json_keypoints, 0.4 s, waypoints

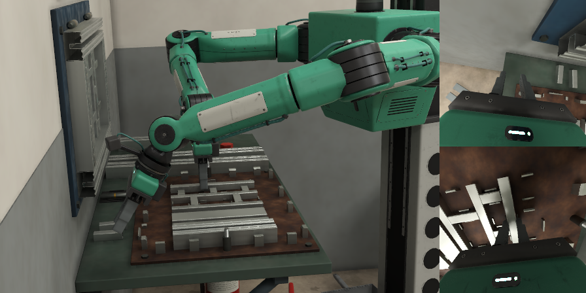R 516 -91 30, 0 0 -100, -31 -95 0, 18. L 832 259 100, 50 -17 -85, -31 -95 1, 32. Base. Camera 1105 1434 563, -37 -89 -26, -92 40 -4
{"right": {"points": [516.1, -90.8, 149.9, 521.6, -73.1, 29.8, 509.8, -109.4, 30.0]}, "left": {"points": [772.1, 279.1, 201.5, 824.2, 234.4, 99.8, 840.2, 283.6, 99.5]}, "base": [0.0, 0.0, 0.000]}

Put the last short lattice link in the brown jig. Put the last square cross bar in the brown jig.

{"right": {"points": [516.0, -90.3, 140.2, 520.0, -77.0, 20.1, 511.1, -104.3, 20.2]}, "left": {"points": [771.9, 278.9, 201.5, 824.1, 234.2, 99.8, 840.0, 283.3, 99.5]}, "base": [0.2, 0.0, 0.000]}
